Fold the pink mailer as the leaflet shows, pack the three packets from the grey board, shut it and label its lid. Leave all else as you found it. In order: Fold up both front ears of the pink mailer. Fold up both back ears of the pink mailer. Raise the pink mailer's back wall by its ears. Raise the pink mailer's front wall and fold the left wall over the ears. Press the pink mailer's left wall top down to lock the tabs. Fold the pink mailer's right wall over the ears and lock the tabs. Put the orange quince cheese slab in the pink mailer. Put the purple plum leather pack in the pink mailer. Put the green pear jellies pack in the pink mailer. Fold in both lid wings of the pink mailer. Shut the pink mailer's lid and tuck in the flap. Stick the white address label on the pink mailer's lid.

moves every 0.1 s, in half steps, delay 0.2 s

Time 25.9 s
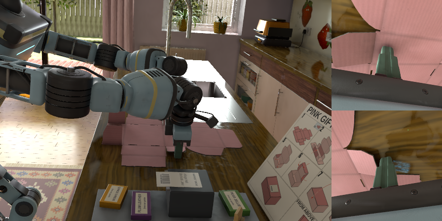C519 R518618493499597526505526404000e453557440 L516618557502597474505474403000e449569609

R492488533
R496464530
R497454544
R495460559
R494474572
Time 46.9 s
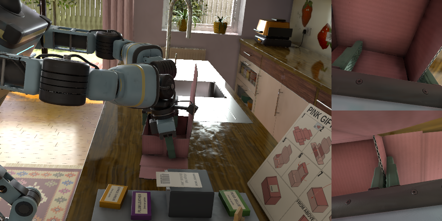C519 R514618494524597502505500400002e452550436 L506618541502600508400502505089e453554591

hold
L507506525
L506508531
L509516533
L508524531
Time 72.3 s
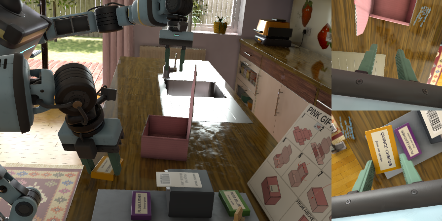C519 R476594424520591537597488477048e390547386 L514566555499599483400500507036e451532602

R524498583502538499500e538484511 Le499500498
R524498583502538499500
R524496583502538499500
R521500581501538502500
R524498583500538500500
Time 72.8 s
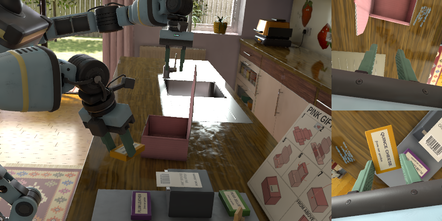C519 R483593446532591527582487445048e400544388 L514566555499599483400500507036e451532602

R524498583502538499500e574476538
R524498583502538499500e579472548
R523498581502538499500e579470556
R524498583502538499500
R524498583500538500500
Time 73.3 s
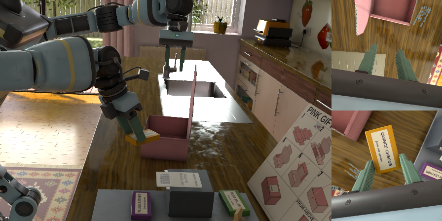C519 R489593469539591515558488420048e419538398 L514566555499598483400500507036e451531603

R524498583500538500500
R524498583502538499500
R522498583502538499500e566486594
R521498581500538500500e559486600
R524498583500538500500e553488606
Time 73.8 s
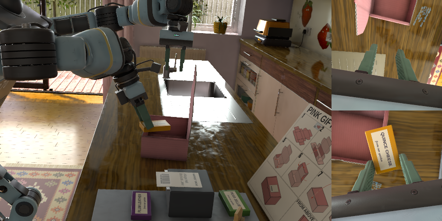C519 R496593491542591500527488404048e441533418 L514566555499598483400500507036e451532602

R524502583502536499500e544496604
R522514577501528498500e534502597 L500500500
R519530565499520498500e526514582
R515552540 Le500494500
R508574514
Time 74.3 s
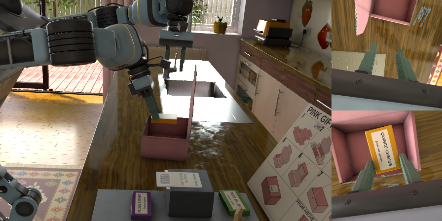C519 R502595512540591487496488401048e454531446 L514566556499598483400500507036e451532602

R504584501502500499500
R501584498
R502556499
R500532500500500500515
R499514498
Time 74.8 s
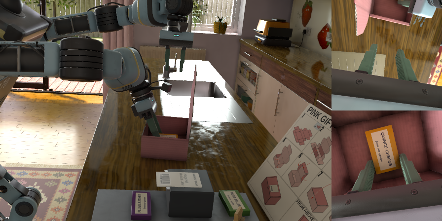C519 R504614516540591486493488401048e457542454 L514566555499598483400500507036e451531603

hold
R500502500
hold
hold
R485468504
R470434510e495456497
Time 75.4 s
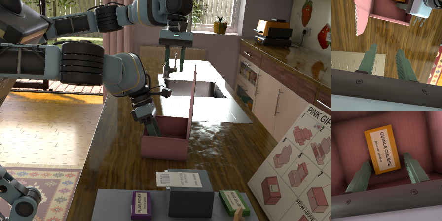C519 R504617516540591486493488401063e457544454 L514566555499598483400500507036e451531603

R464416514
R465420509500498500494
R468430490502486499500
R480434470503472497500
R493460442503466495500
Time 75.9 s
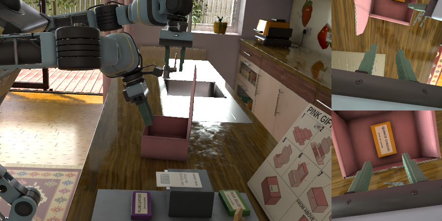C519 R496600518541590487495488401057e456535453 L514566556499598483400500507036e451530603

R506486422505464495500e458496395
R516498413505462497500
R516500413505462497500
R516498413505464495500
R514502412503464495500
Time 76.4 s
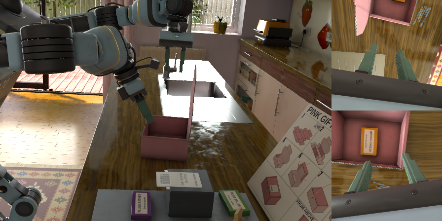C519 R496592500546589506527492404057e447532428 L514566555499598483400500507036e451532603

R514500413505462495500e429518419
R514500413505462495500
R512500412503462495500
R510502411503462495500
R504502412505462495500
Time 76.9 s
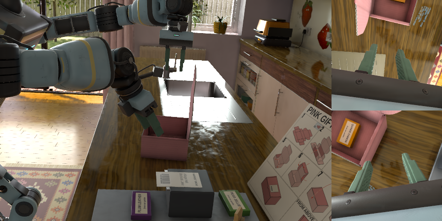C519 R500592476544586525558494419057e429538405 L514566555499598483400500507036e451531603

R497504412505462495500
R492504413503462495500
R489504412503462495500
R488504414505462495500
R488506414505462495500
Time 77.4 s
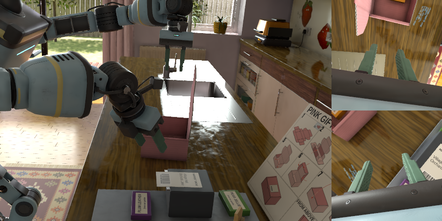C519 R499593452536583543582494443057e413545393 L514566555499598483400500507036e451531603

R489506412505460495500e490502494
R489504412503460495500
R490504414503462495500
R488506414505462495500
R490506414505462495500
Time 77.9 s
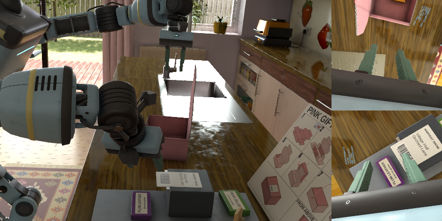C519 R496594429522579558596492475057e408547391 L514566555499598483400500507036e451531603

R491504420503464495500
R493504450501478498500
R498502484
hold
hold
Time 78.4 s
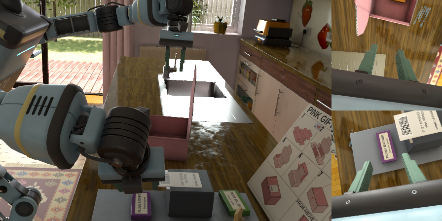C519 R494595410508576565599489501057e415549395 L514566555499598483400500507036e451531603

R508532523499496513500
R515562548498494523500e557512535
R513578565498494517500
R504572561500498506495
R496558547
